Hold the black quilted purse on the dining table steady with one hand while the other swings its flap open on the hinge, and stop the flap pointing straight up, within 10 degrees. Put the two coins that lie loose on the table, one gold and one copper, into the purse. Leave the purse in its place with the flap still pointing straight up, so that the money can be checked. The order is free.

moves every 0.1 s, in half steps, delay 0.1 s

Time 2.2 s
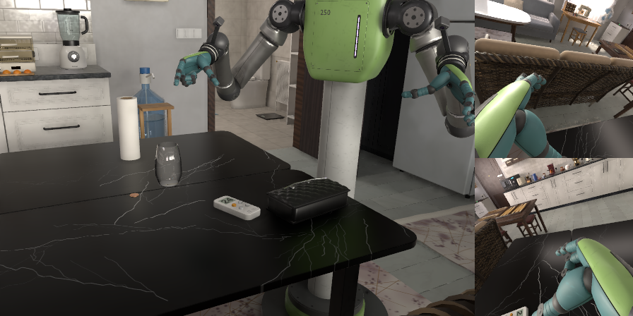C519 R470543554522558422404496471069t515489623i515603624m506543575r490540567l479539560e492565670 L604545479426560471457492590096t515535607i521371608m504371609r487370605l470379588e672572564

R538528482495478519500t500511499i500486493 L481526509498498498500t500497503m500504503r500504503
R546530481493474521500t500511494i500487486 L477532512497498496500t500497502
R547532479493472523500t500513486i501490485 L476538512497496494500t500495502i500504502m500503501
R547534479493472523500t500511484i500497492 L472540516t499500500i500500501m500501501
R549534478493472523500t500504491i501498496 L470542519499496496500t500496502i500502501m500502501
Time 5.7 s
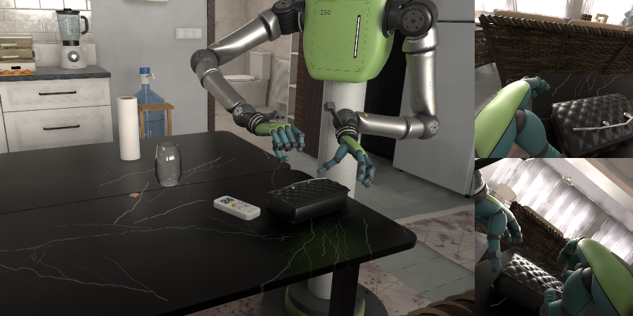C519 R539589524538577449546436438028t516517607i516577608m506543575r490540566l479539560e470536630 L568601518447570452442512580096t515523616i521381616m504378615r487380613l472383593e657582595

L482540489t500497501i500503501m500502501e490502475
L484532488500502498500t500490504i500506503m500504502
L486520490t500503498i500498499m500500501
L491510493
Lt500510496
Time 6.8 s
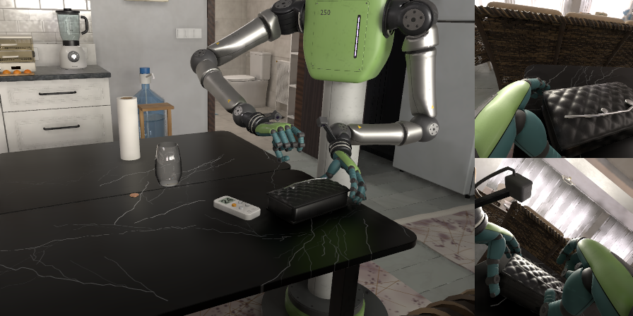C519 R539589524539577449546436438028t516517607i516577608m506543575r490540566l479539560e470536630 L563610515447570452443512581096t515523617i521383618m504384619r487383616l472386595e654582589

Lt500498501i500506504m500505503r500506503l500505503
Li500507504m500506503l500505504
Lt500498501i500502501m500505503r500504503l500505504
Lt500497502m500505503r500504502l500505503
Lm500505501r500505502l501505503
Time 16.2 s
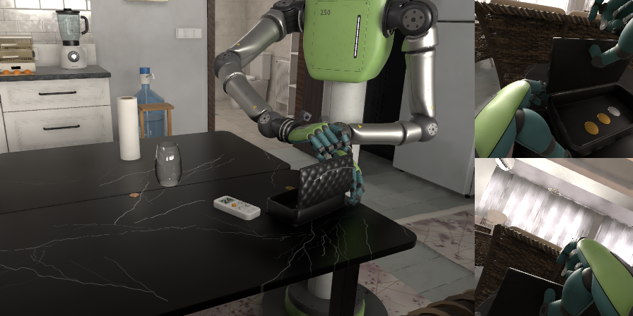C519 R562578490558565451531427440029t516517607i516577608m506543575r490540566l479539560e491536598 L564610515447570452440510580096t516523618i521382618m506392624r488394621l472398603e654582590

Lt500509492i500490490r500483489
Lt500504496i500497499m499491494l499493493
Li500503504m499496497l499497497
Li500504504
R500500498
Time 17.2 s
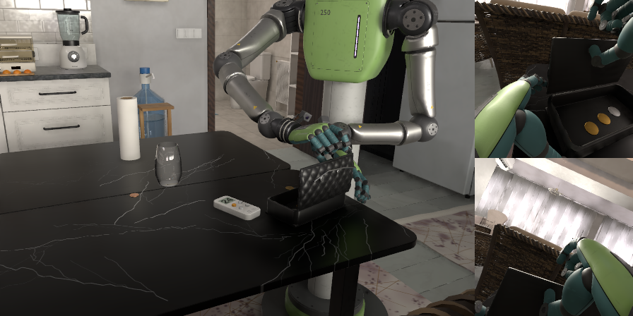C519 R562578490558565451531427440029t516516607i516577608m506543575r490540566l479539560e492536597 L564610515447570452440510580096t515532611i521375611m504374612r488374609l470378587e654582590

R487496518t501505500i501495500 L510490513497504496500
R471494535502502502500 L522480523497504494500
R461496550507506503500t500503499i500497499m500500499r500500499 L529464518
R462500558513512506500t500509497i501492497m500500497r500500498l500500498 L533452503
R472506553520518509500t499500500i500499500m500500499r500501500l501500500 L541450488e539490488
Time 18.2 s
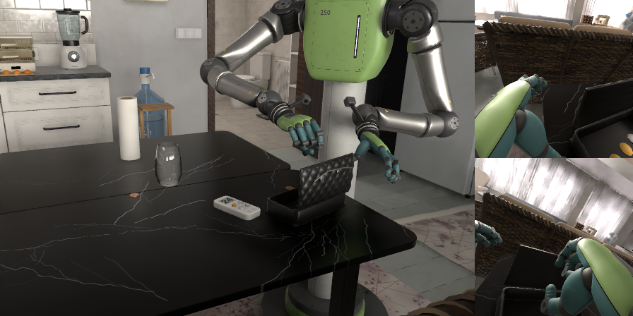C519 R551581510537583457522448417020t517522607i517571608m506543574r490540566l478539559e479543619 L582594510448570452442512581096t515532611i521375611m504374612r488374609l470378587e669578588

R489522534521524517500 L548486468500500500500
R489522534521524519500 L539490476
R491522532521524519500 L520494485
R491522532521524517500 L505498495
R489524534521524517500
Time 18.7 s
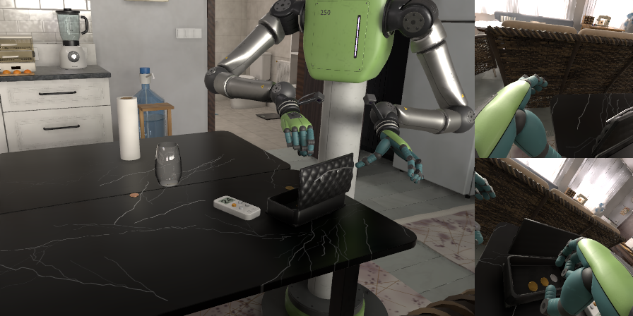C519 R547588520513594469508468406021t517522606i517572608m506543574r490540566l478539560e483551624 L592592504448570452442512581096t515532611i521375611m504374612r488374609l470378587e679573584

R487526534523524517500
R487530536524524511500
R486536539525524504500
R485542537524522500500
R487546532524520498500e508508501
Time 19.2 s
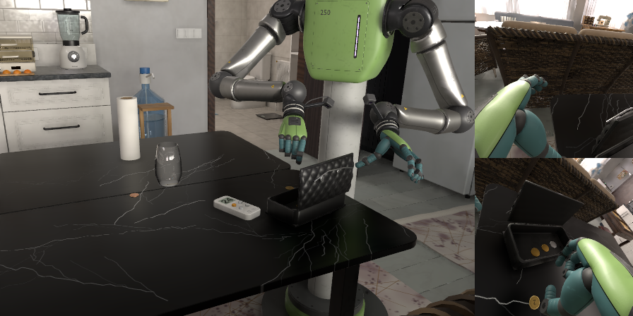C519 R542596531499599489488489401021t517522606i517572608m506543574r490540566l478539560e487555624 L592592504448570452442512581096t515532611i521375611m504374612r488374609l470378587e679573584

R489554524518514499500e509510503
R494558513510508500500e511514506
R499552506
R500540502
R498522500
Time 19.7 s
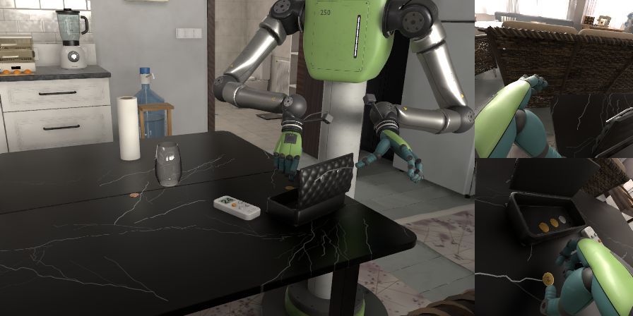C519 R540610536499600500479500402021t517522606i517572608m506543574r490540566l478539560e489558625 L592592504448570452442512581096t515532611i521375611m504374612r488374609l470378587e679573584

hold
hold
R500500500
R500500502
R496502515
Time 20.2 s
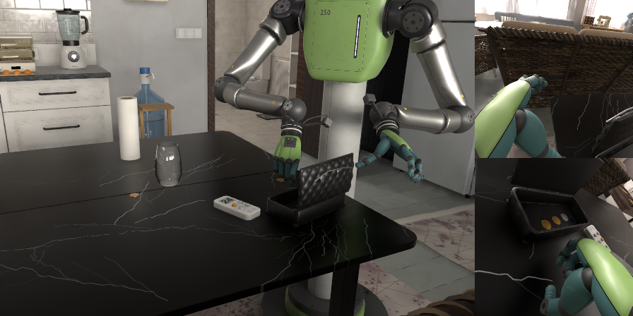C519 R540612536499600500479500402021t517522606i517572608m506543574r490540566l478539560e490559626 L592592504448570452442512581096t515532611i521375611m504374612r488374609l470378587e679573584

R490502528500500498500
R486500541
R483500545
R484500543
R487502536
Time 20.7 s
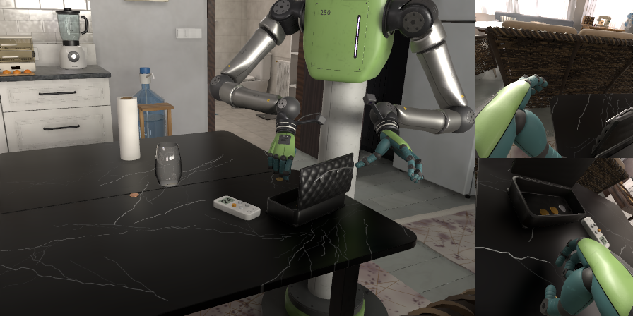C519 R537612545500600500479500402021t517522606i517572608m506543574r490540566l478539560e486559634 L592592504448570452442512581096t515532611i521375611m504374612r488374609l470378587e679573584

R493500521
hold
hold
hold
R494500517e489492510
R491500532
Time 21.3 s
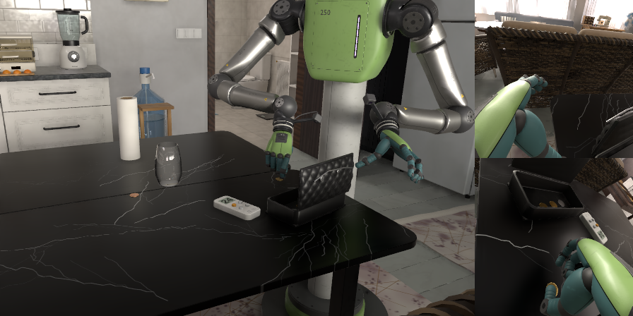C519 R536612549500600500479500402021t517522606i517572608m506543574r490540566l478539560e484558638 L592592504448570452442512581096t515532611i521375611m504374612r488374609l470378587e679573584

R491500524
hold
hold
R500500502
hold
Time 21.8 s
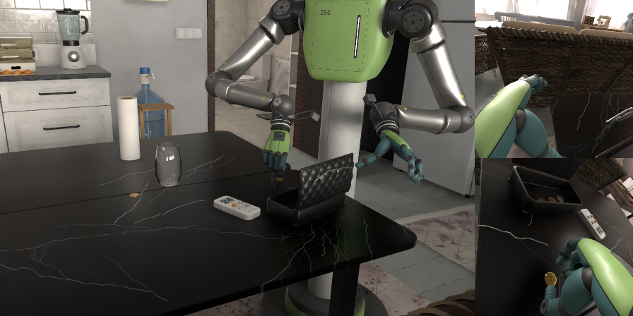C519 R534612553500600500479500402021t517522606i517572608m506543574r490540566l478539560e482557642 L592592504448570452442512581096t515532611i521375611m504374612r488374609l470378587e679573584

R500506502
R498510502
R498512500
R496510499502502502500
R495510497
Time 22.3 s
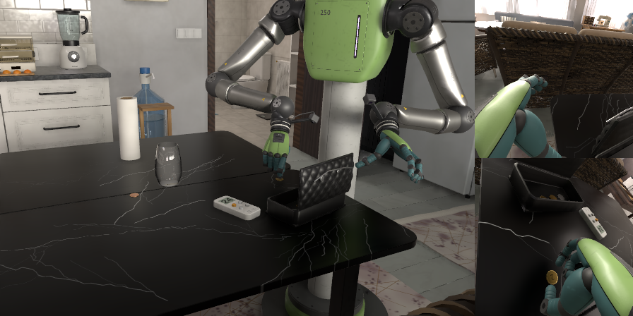C519 R534614553500600500479500402021t517522606i517572608m506543574r490540566l478539560e482557643 L592592504448570452442512581096t515532611i521375611m504374612r488374609l470378587e679573584

R495510497500500500500
R495510497
R493508497
R493508497
R493510497
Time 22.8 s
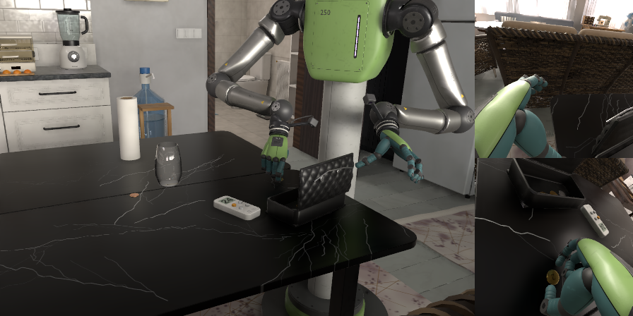C519 R533617553500600501478501402021t517522606i517572608m506543574r490540566l478539560e483558642 L592592504448570452442512581096t515532611i521375611m504374612r488374609l470378587e679573584

R500500500
hold
Ri500501501
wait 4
Rt501505500i501495500
hold
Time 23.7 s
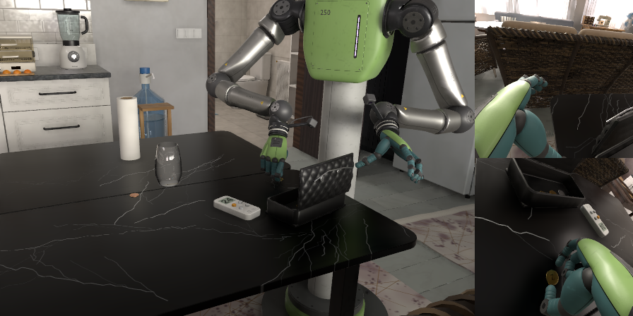C519 R532617552500600501478500402021t516522606i517571607m506543574r490540566l478539560e483558642 L592592504448570452442512581096t515532611i521375611m504374612r488374609l470378587e679573584

Ri500495500
Rt500502500i500495500
hold
Rt500502500i500496500
Rt500503500i500495501
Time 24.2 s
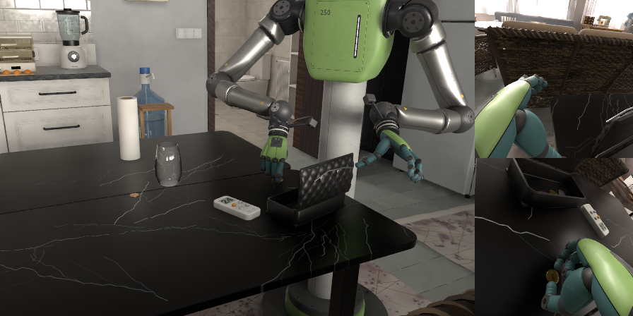C519 R532617552500600501478501402011t517528606i518563607m506543574r490540566l478539560e483558642 L592592504448570452442512581096t515532611i521375611m504374612r488374609l470378587e679573584

Rt500503500
Rt500500499i500499499
R500504502t501503498i501498498m500500498r500501498l501500498
Ri501497498m500500497r500500497
Rt501504498i501496498m500500497l501500497
Rm500500497r500500497
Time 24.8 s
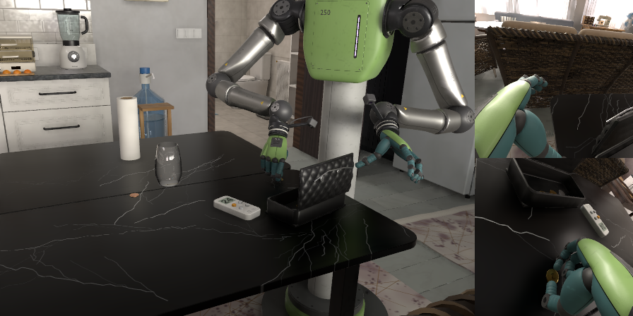C519 R532617553500600500478500402010t518529607i518563608m506544573r490540565l479539558e483558642 L592592504448570452442512581096t515532611i521375611m504374612r488374609l470378587e679573584

R500504500m500500497r500500497l501500498
Rt499503498m500500497r500500497l500500498
hold
Rm500500497r500501497l500500498
R500502500
hold
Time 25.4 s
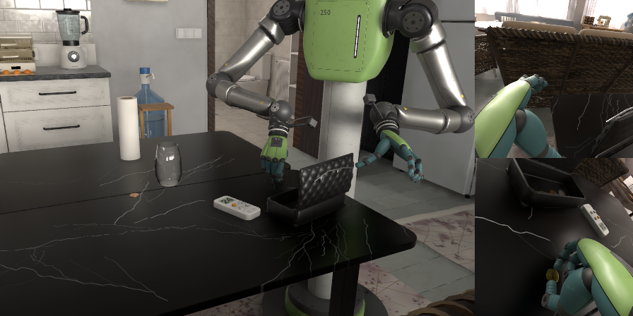C519 R533617553500600500478500402010t518529607i518563607m506544568r490540560l479539555e483558642 L592592504448570452442512581096t515532611i521375611m504374612r488374609l470378587e679573584

Rm500501498r500501499l500501499
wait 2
R500476500r499501499l500501499
R502450498498500500500
R502430488492500501500
R504424475486502504500
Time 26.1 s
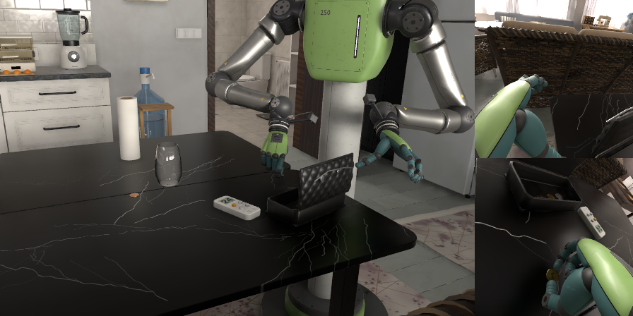C519 R533612552500600500478500402010t518529607i518564608m506545565r490542558l478541552e482557642 L592592504448570452442512581096t515532611i521375611m504374612r488374609l470378587e679573584

R508446462477502506500t500501499i501496499e504500483
R512468446467502507500i500496499m500500501r500500501l501500501e516512483
R513482427467504509500m500500502r500500502e530520471
R517486412475506508500l501499502e539522452
R519490402484506504500i501496498e542514433
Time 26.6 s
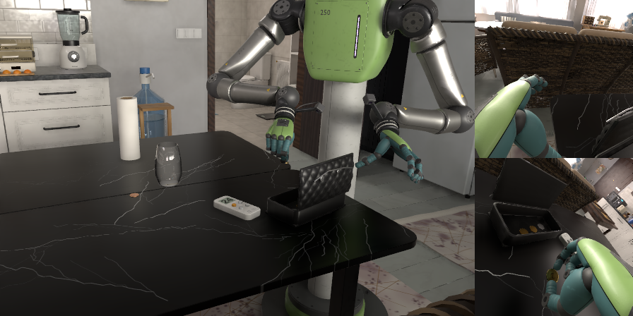C519 R535599539494597478477477406010t518529607i518563608m506545565r490542558l478541553e484558637 L592592504448570452442512581096t515532611i521375611m504374612r488374609l470378587e679573584

R518492394494506501500t500502499i501495498e546504418
R516492394500506500500e548496414
R518494394502506500500t500503499m500500499r500500499l500501499e551490411
R518500392506506497500t499503498e557482408
R517510396510506497500m500500498r500500498l500501498e561476412
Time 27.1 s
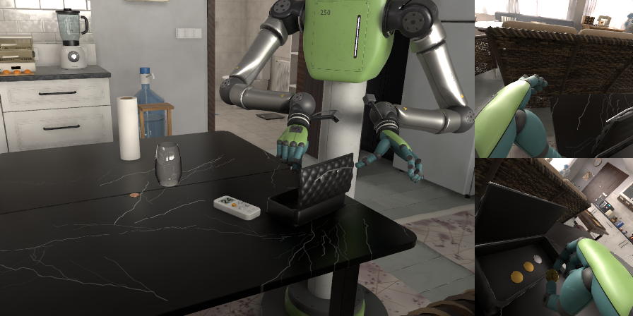C519 R540596511491596473472471408010t518529607i518563608m506545566r490542559l479540554e498559615 L592592504448570452442512581096t515532611i521375611m504374612r488374609l470378587e679573584

R512534419510504497500e558482432
R508556448508504497500e550494458
R503564477504502497500
R501560494
R500548502500500500500
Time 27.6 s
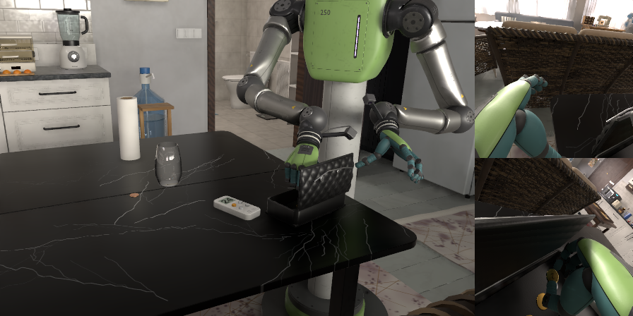C519 R543606492493598480468479408010t517529607i518563608m506545565r490542557l478541552e512556600 L592592504448570452442512581096t515532611i521375611m504374612r488374609l470378587e679573584

R500534502t500501499i501496498m500500501
R500518502m500500502r500500501l501499501
Rr500500502l501499502
Rm500499502
hold
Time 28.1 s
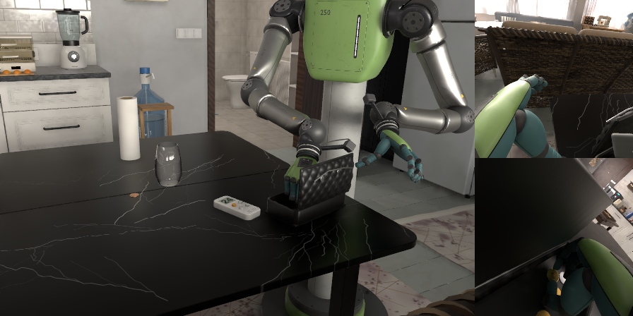C519 R543613492493598480468479408010t517530606i518564609m506545566r490542559l479540553e514558600 L592592504448570452442512581096t515532611i521375611m504374612r488374609l470378587e679573584

hold
Rt500501500i500494497
Ri501494497m500501499r500500499l500500499
Rt500502500m500501498
Rr500501498l500501499
Rl500501499
